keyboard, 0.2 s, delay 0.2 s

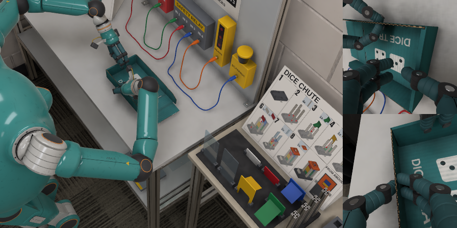R -161 1494 1192, -49 70 52, 83 18 53, 0, tips 0 -8 144, 12 3 145, -12 7 145. L -163 1463 1294, 40 80 -46, -49 61 63, 11, tips 0 10 142, 12 -17 146, -12 -17 146. Base. Camera 1527, 2 81 58, 100 -3 0

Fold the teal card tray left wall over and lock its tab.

L> z16 thumb 0 5 1
